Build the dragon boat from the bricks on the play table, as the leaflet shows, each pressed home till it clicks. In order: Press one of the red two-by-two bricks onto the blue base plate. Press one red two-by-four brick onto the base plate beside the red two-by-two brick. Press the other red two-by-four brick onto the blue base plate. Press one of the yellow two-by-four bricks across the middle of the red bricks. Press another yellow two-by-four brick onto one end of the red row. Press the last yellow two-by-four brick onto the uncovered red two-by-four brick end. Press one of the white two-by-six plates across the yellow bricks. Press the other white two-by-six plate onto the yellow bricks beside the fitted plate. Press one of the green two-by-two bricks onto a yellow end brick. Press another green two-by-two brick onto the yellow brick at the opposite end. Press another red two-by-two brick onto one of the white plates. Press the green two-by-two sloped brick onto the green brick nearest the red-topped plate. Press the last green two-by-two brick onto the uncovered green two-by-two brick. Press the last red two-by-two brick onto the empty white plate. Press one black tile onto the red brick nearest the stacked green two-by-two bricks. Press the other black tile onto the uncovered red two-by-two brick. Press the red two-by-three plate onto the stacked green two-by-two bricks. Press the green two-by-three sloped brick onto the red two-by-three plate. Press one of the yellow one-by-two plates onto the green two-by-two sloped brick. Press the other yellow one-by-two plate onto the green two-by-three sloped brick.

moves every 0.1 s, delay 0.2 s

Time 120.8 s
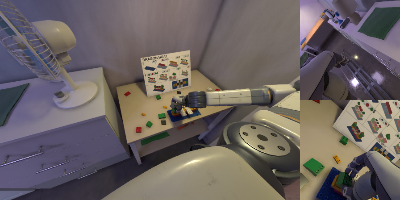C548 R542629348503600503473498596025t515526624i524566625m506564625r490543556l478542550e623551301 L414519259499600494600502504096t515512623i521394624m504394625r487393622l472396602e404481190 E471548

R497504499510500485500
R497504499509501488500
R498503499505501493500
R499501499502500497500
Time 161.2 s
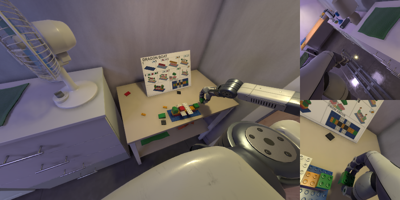C548 R589625363500600500494500600026t515527624i524567625m506568625r490543555l478542551e631548272 L414518259499600494600502504096t515512623i521394624m504394625r487393622l472396602e404481190 E471548

R483500493500489500500
R490501495499493500500
R496501498
R499500499500499501500
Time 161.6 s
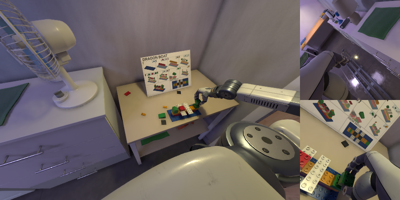C548 R581624359500600500475500597026t515527624i524567625m506568625r490543555l478542551e631546272 L414518259499600494600502504096t515512623i521394624m504394625r487393622l472396602e404481190 E471548

R500500500
hold
R500501500
R500504500
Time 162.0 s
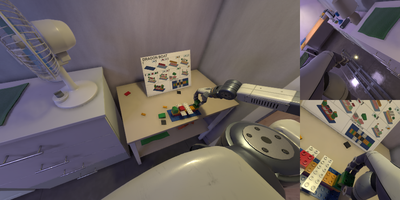C548 R580624359499600500474500596026t515527624i524567625m506568625r490543555l478542551e631546272 L414518259499600494600502504096t515512623i521394624m504394625r487393622l472396602e404481190 E471548

R499507500
R499507499
R500504500
R500502501
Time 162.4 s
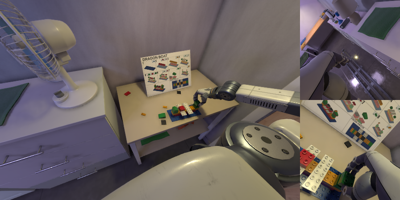C548 R580626358499600500474500596026t515527624i524567625m506568625r490543555l478542551e631546272 L414518259499600494600502504096t515512623i521394624m504394625r487393622l472396602e404481190 E471548

R500501502
R501501501
R502501499
R501501498
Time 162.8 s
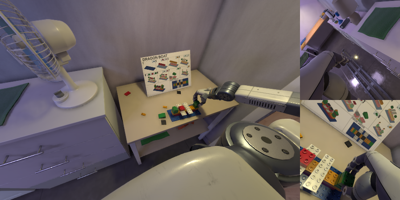C548 R580627359499600500474500596026t515526624i524567625m506568625r490543555l478542551e631546273 L414518259499600494600502504096t515512623i521394624m504394625r487393622l472396602e404481190 E471548

R500501497
R498501499
hold
R498501502
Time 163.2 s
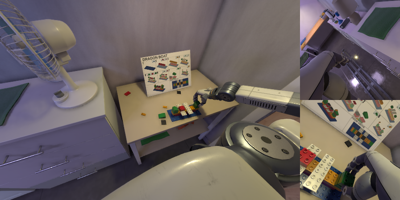C548 R580627358499600500474500597026t515527624i524567625m506568625r490543555l478542551e631546273 L414518259499600494600502504096t515512623i521394624m504394625r487393622l472396602e404481190 E471548

R500501503
R501502502
R501502500
R501505498
